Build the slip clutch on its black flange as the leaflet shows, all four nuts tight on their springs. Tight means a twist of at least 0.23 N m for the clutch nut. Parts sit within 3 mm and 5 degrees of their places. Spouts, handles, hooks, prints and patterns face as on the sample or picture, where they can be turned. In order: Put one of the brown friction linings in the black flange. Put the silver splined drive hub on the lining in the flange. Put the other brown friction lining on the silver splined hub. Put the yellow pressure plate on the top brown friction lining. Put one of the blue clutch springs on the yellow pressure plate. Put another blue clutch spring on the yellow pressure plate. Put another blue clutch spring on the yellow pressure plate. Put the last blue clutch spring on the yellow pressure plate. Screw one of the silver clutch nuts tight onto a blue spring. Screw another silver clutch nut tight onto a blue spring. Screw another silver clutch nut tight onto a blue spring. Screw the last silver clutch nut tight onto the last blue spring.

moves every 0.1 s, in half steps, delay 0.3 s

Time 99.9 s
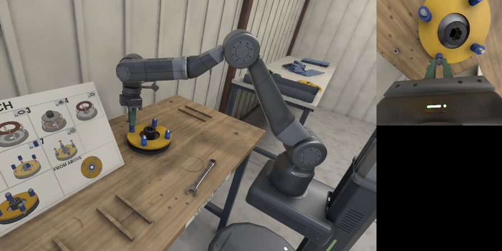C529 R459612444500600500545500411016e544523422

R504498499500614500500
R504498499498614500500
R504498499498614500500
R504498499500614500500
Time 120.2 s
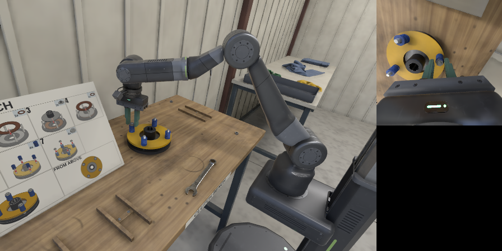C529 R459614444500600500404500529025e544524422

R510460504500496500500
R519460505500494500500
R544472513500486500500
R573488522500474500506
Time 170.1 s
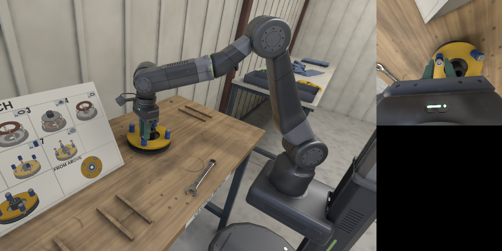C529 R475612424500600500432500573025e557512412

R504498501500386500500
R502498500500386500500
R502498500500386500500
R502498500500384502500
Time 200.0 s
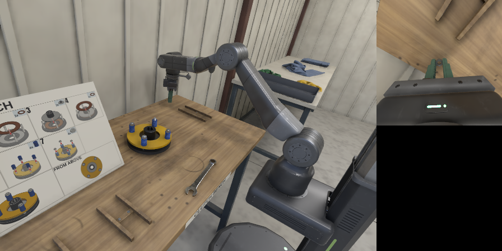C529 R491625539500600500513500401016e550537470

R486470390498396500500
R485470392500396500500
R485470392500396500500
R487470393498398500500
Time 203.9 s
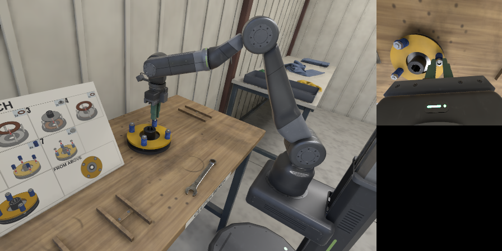C529 R480612461500600500541500591016e557513429

R502502500500546500500
R502502500500592500500
R502502500500608500500
R502502500500610500500
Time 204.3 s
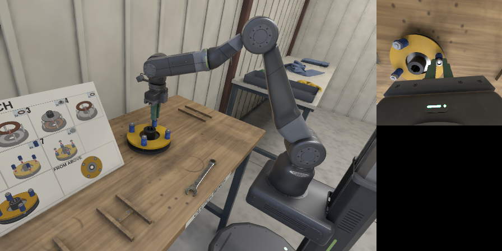C529 R480612461500600500541500591016e557513429

R502500500500612500500
R502500500500612500500
R502500500500610500500
R502500500500608500500
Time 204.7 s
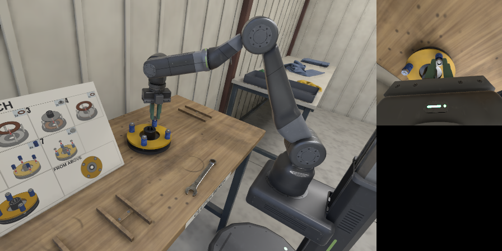C529 R480612461500600500596500529016e557513429

R502500500500610500500
R502500500500610500500
R502500500500608500500
R504500501500608500500
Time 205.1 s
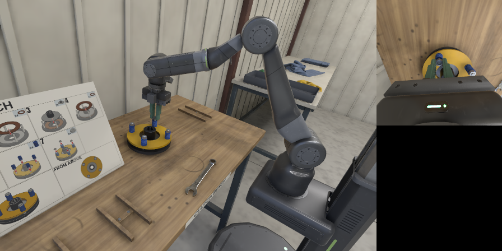C529 R480612461500600500585500448016e557513429

R504500501500610500500
R504500501500610500500
R504500501500610500500
R502500500500610500500
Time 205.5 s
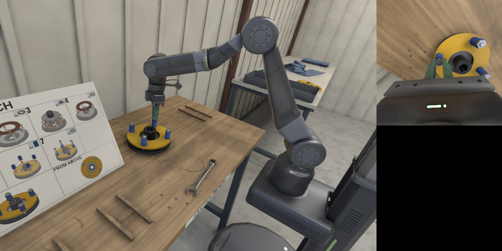C529 R480612461500600500519500402016e557513429

R502500500500610500500
R502500500500608500500
R502500500500608500500
R504500501500610500500
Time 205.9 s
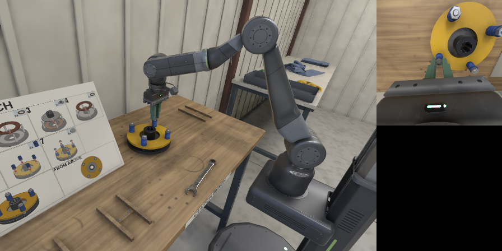C529 R480612461500600500440500420016e557513429

R504500501500610500500
R504500501500610500500
R502498500500610500500
R502498500500608500500
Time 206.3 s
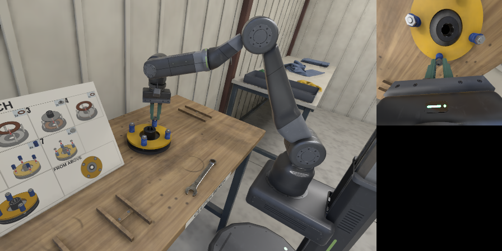C529 R480612461500600500400500491016e557513429

R502498500500608500500
R502498500500610500500
R502498500500610500500
R502498500500602500510
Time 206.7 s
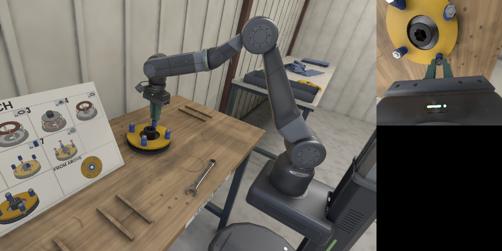C529 R480613461500600500426500567016e557513429

R502498500500564500509
hold
hold
R504498501500492500500
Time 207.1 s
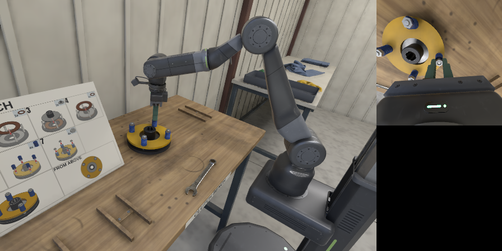C529 R480613461500600500494500600016e557513429

R504498501500452500500
R502498500500408500500
R502500500500388500500
R502500500500386500500
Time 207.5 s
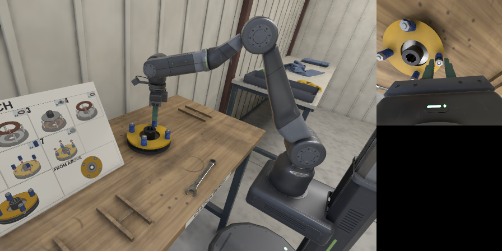C529 R480612461500600500491500600025e557513429

R502498498500386500500
R502498498500386500500
R502498500498386500500
R502498500498386500500
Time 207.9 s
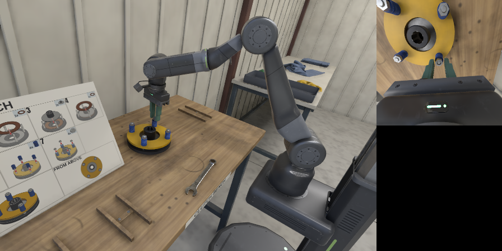C529 R480613461500600500427500568025e557513429

R502498500500386500500
R504498501500384500500
R504498501500384500500
R502498500500386500500
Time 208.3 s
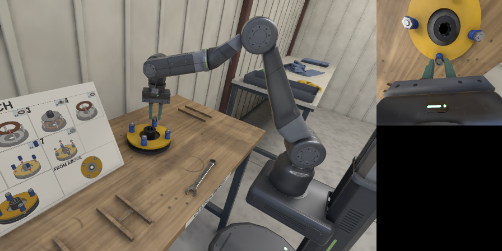C529 R480613461500600500403500478025e557513429

R502498500500386500500
R502500500500386500500
R502498500500386500500
R502498498500386500500
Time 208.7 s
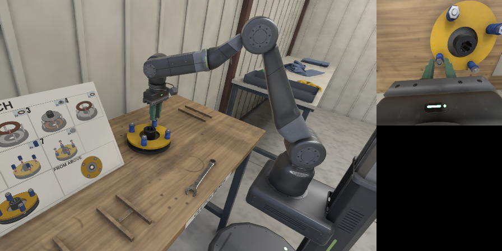C529 R480612461500600500455500411025e557513429

R502498498500386500500
R502498500500386500500
R502498500500386500500
R504500501500386500500
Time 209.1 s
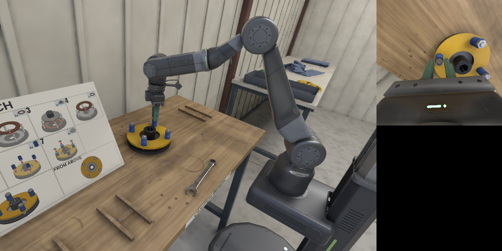C529 R480613461500600500539500408025e557513429

R504500501500384500500
R502498500500384500500
R502498500500386500500
R502498500500394500475
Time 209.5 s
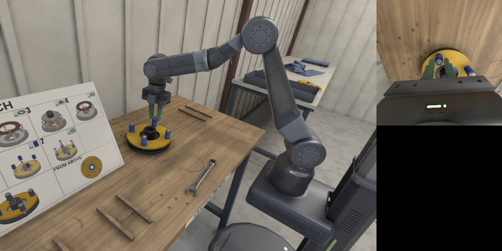C529 R480613461500600500592500461025e557513429

R502498500500434500500
hold
hold
R504498501500500500500
